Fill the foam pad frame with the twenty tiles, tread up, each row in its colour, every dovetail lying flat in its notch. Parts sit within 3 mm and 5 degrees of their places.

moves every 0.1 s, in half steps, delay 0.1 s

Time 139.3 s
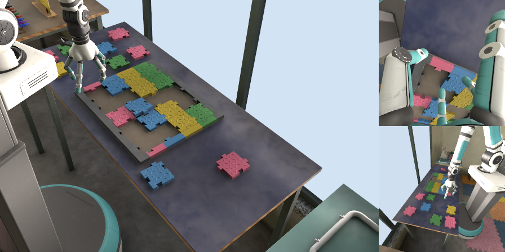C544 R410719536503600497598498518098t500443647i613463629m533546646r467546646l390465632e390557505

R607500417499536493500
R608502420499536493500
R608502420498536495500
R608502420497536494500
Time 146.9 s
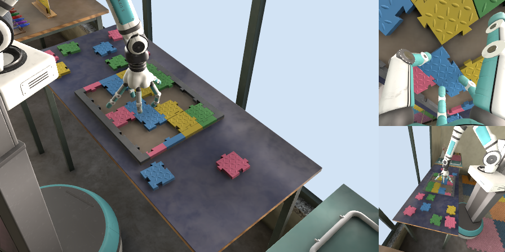C544 R462724506500600499564500423081t500452647i611464631m528539647r471540647l390464632e421566485

Rl497499497
R499502497l497499497
R499502497
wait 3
R501490494501500498500
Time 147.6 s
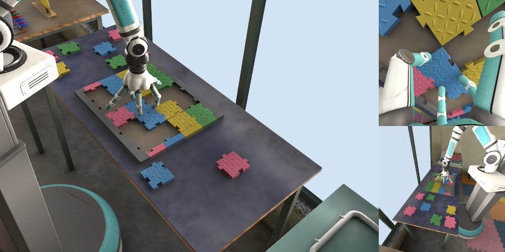C544 R462726506500600500564500423081t500452647i612464629m529539647r471539647l388464630e423567486

R504480489497500496500
R511476476494500494500
R518480467489500491500
R522492464487500491500
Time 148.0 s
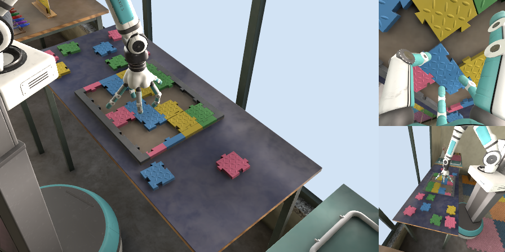C544 R463723504503600497564496423081t500452647i612464629m529539647r471539647l388464630e420564484

R518506467490500490500
R514514475492500493500
R506514485
R502514492498500499500
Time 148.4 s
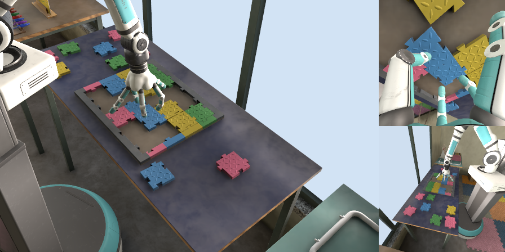C544 R467723498509599490563486424081t500452647i612464629m529539647r471539647l388464630e421565484

R500516496
R500516496
R497512496
R497506496
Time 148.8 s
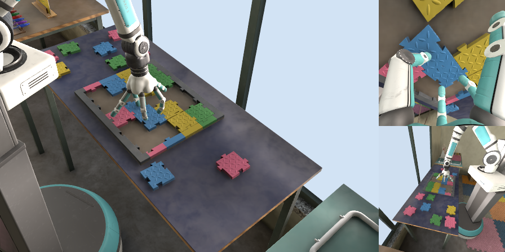C544 R468726498509599489563486424081t500452647i612464629m529539647r471539647l388464630e423567484

R497504496498502499500
R499504497t500499500
R499502497500502500500
R499502497t500498500
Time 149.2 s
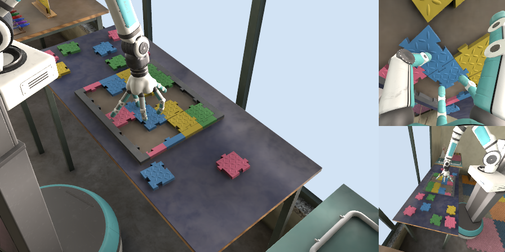C544 R467726498509599488562485423080t500453646i612464629m529539647r471539647l388464630e423567485

hold
R499496497
R500490496
R500488496
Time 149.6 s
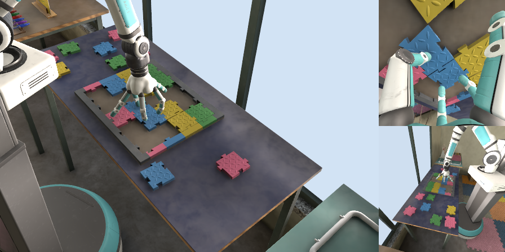C544 R467726498509599489562486423081t500451646i612464629m529539647r471539647l388464630e423567485

R506490494
R523488492t500501500
R548488492
R579492489500498500500
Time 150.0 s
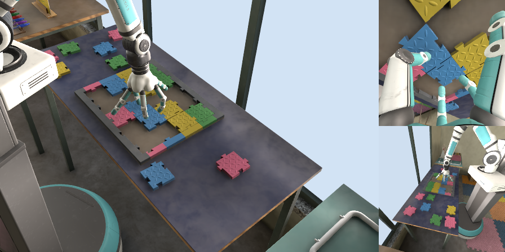C544 R469723498509599488562485423081t500451646i612464629m529539647r471539647l388464630e422566484

R602500485
R600504484
R582508488501498498500
R550506493
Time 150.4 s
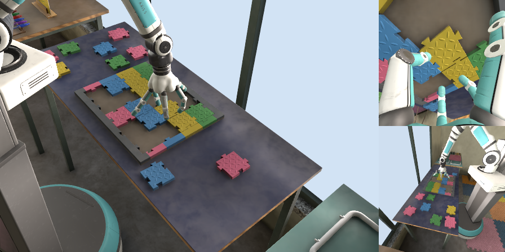C544 R489722495509599488563485423081t500452646i612464629m529539647r471539647l388464630e428571481

R522506494
R505508496
R499514497
R498514499
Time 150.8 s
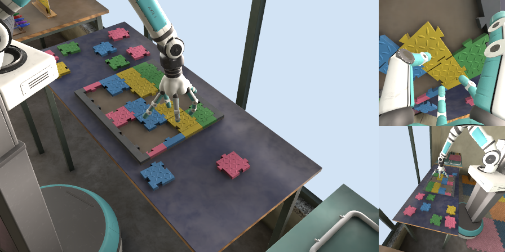C544 R496724495510599489563485424081t500452646i612464629m529539647r471539647l388464630e432574480

R499512497
hold
R499504493500502500500
hold
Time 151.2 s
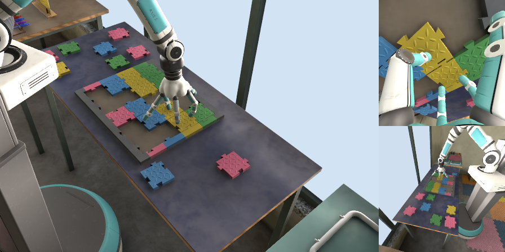C544 R496726495510599489563485424081t500452646i612464629m529539647r471539647l388464630e433576481

R499502493t500499501
hold
hold
R499496497
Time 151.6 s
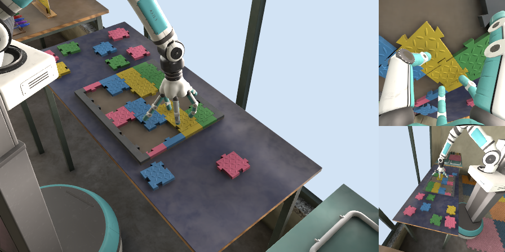C544 R496726494510599489562485423081t500451647i612464629m529539647r471539647l388464630e433576480

R499490497
R497478496
R497472496
R499474497
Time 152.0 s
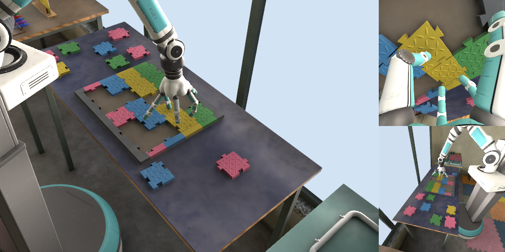C544 R496724494510599488562485423081t500451647i612464629m529539647r471539647l388464630e432574480

R499484497
hold
R497498496
hold
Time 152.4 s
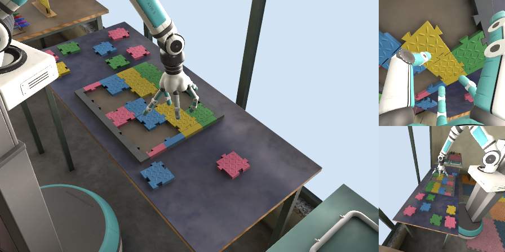C544 R496720494510599488562485423081t500451647i612464629m529539647r471539647l388464630e430572479

hold
R492502502500498500500t500499500m501501500r500501500
R480500507500494500500t500496500m503504500r497504500
R457500520499486502500t500492500m505507500r495507500
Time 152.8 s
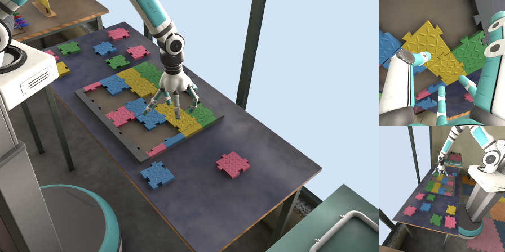C544 R496720494510599488563485424082t500451647i612464629m529539647r471539647l388464630e429572480

R433498534499476502500m504506500
R408498550499468502500
R391498557500462504500
R385500560500460504500
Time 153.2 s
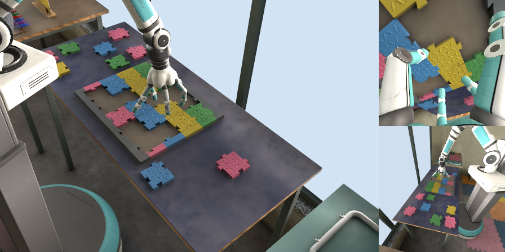C544 R482719502511599489574485435097t500443647i612464629m533545647r467545647l388464630e423567484

R384500562500460504500
R384500562500460504500
R385500560500460504500
R385500560499460506500
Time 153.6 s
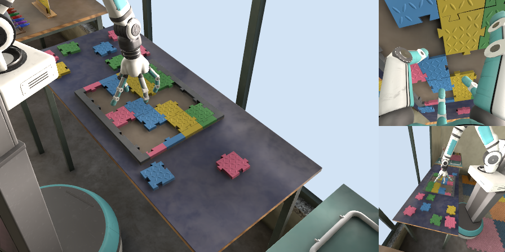C544 R458719516511599492591487460098t500443647i612464629m533546647r466546647l388464630e412562492

R387500561499460506500
R387502561500460504500
R384502562502460505500
R384502562502458505500
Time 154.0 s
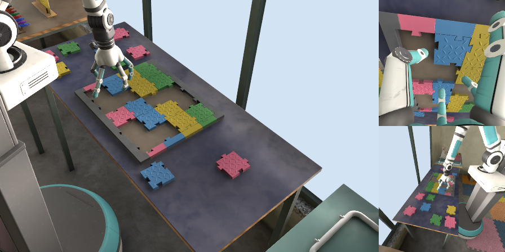C544 R433719530509599493599490489098t500443647i612464629m533546647r466546647l388464630e400559501

R384502562502458505500
R386502563501460507500
R386504563501460507500
R385508564503460506500
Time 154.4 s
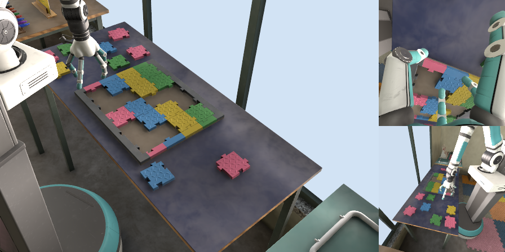C544 R408719544507600496598494520098t500443647i612464629m533546647r466546647l388464630e386558509

R385512564503460506500
R389516560502462508500
R398518556502466508500
R423518544502474505500
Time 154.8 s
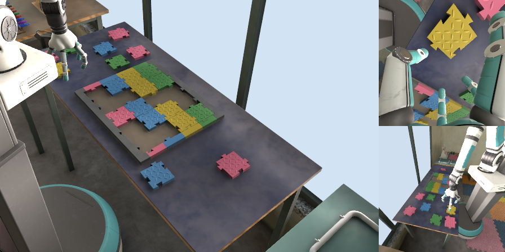C544 R384721557503600499588498548098t500443647i612464629m533546647r466546647l388464630e373560516

R448518528503482504500
R472514514
R488510505502496501500
R496508500
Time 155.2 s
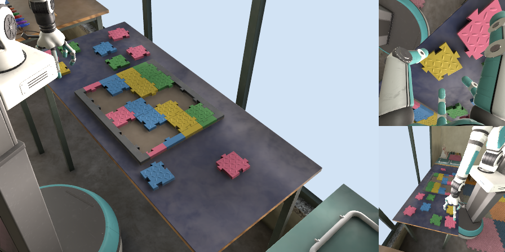C544 R372724565500600500580500560098t500443647i612464629m533546647r466546647l388464630e367564521

R498508499500500500500
hold
hold
hold
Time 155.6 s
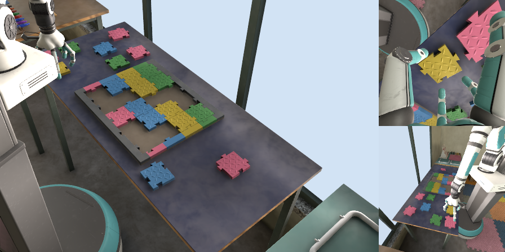C544 R371726565500600500580500561098t500443647i612464629m533546647r466546647l388464630e367565522

R501506498
R501514498
R499522497
R499526497t500502499m499499500r501499500l499500499
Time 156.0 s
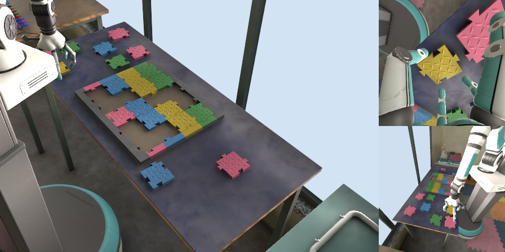C544 R371727565500600500580500561098t500443647i612464629m533546647r466546647l388464630e367566523

R499522497t500505499m497496500r503496500
R500514496
Rt500505500m497496500r503496500
R499502497t500505500m497496500r503496500l498499498
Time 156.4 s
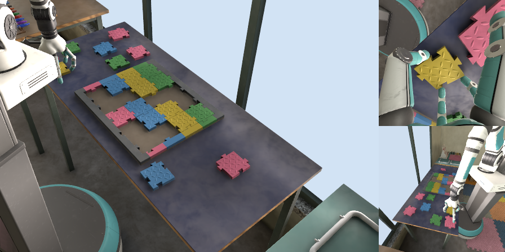C544 R371731565500600500580500561090t500447646i612464629m531543647r469543647l389464631e367569527

Rt500502500i500500501m499498500r501498500l499499499
Ri499500501l501500500
Ri497501503l502500501
R499500497t500502500i494502505m498498500r502498500l502501501
R500490496l503501503
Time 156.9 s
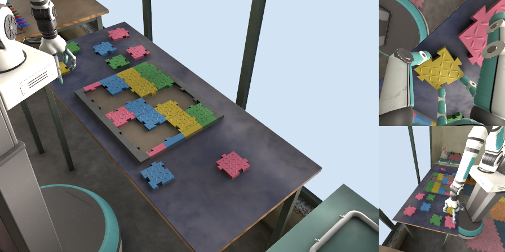C544 R371731565500600500580500561087t500449646i611464630m530541647r470541647l390464632e367570527

R500478496i496501503
R503464495t500503500l503501503
R509456491500496500500i498500501m499498500l502501501
R529456484500486500500i499500501l500500499
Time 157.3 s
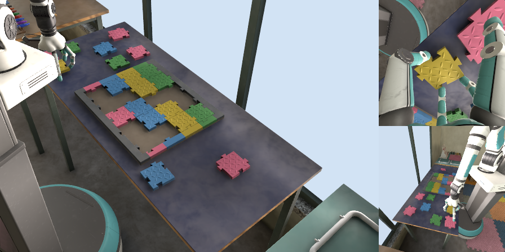C544 R372727565500600500580500561085t500449647i606465634m529541647r471541647l393465634e367566523

R556464474501476498500m499497499l501500500
R586480460501464498500
R607492451498452499500
R619498447498446499500
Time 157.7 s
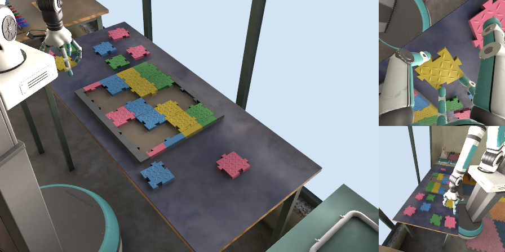C544 R383719560500600501568500573084t500450647i606465635m529540647r471541647l394465635e374560515

R622500444501446498500
R623500442501446498500
R623500442499444497500
R622500444499444497500
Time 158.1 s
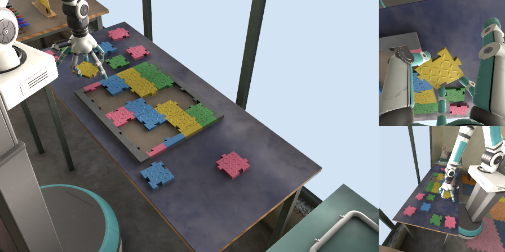C544 R409719549499600501534500594083t500450647i606465635m529540646r471540647l395466635e389559509

R625500443498444499500t500503499m499498500r501498499
R625502443500444500500
R625504443501444498500
R625508443499444497500
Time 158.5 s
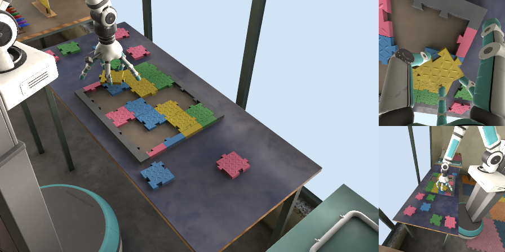C544 R435719537499600500493500600082t500451646i606465635m529540646r471540646l395466635e403560501

R624512445498444499500
R619516447500448500500
R608520450501452498500
R581520460499462497500
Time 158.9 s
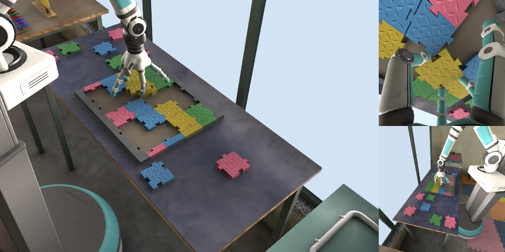C544 R461721526499600500454499589082t500451646i606465635m529540646r471539646l395466635e417565494

R556520474499474497500
R528516486500486500500
R511510492500494500500
R501508498
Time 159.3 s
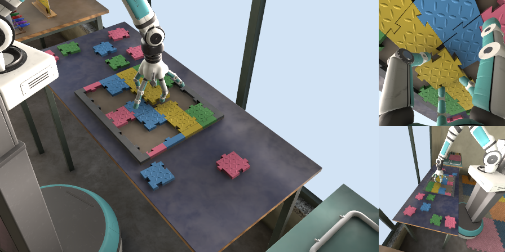C544 R474725520499600500437500578082t500451646i606465635m529540646r471539646l395466635e425571491

R498508499
hold
hold
R497502496
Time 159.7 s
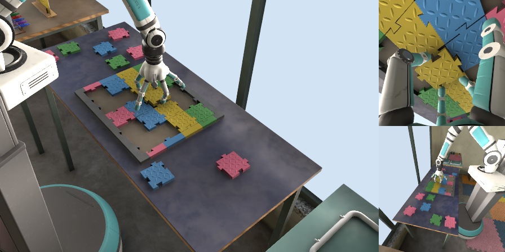C544 R475726520500600500436500577082t500451646i606465635m529540646r471539646l395466635e425572491

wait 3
R497502496501500498500
R496504495
R496506495501498498500
R497506496
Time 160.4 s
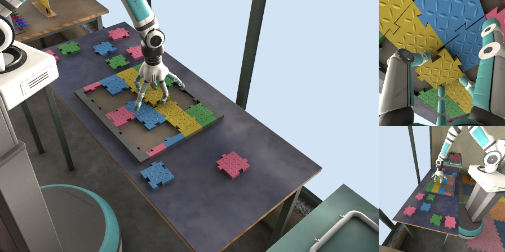C544 R474726520501600500436501577082t500451646i606465635m529540646r471539646l395466635e425572491

R499504497500500500500
hold
R499502497
hold
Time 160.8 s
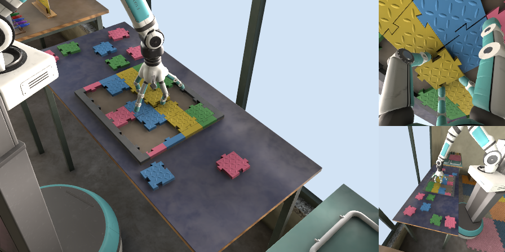C544 R474727520501600499436501577082t500451646i606465635m529540646r471539646l395466635e426572492

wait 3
Rt500501500m499499500r501500500
Rt500499500m500501500r500499500
Rr499500500
Rt500499500m501501500r499501500
R498500499t500499500m501501500
Rt500498500m502502500r499502500
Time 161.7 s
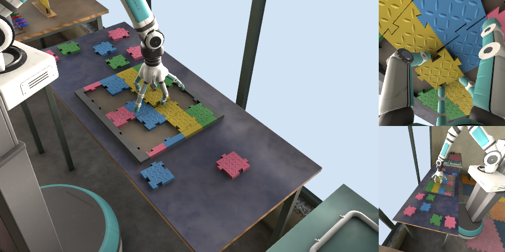C544 R474727520501600499436501577083t500450646i606465635m529540646r471540646l395466635e426573492

R499494497t500495500m504505500r497504500l499500500
R499486497t500499500i502499498m501501500r499502500l498499498
R496476503500502500500t500496500i503499497m502503500r497504500l497499498
R493470512500506500500t500494500i505499496m503505500r496505500l496499496
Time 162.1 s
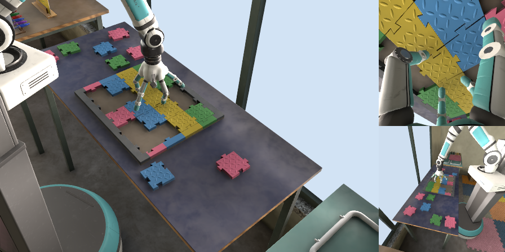C544 R474725520501600499436501577090t500447646i606465635m532543646r469543646l393465634e425572492

R482472536502516501500t500491500i505499496m505507500r494507500l495499496
R471478561502528501500i504499497
R460486590500538500500l497499498
R452494608500546500500
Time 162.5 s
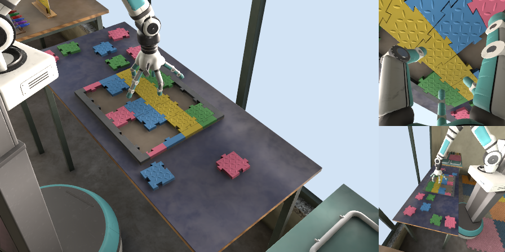C544 R470720530501600499449501586106t500439646i612464630m536549646r464549646l388464630e420568494

R447498617502552501500i501500499
R446498619502554501500
R446498619502552501500
R446500619503552499500
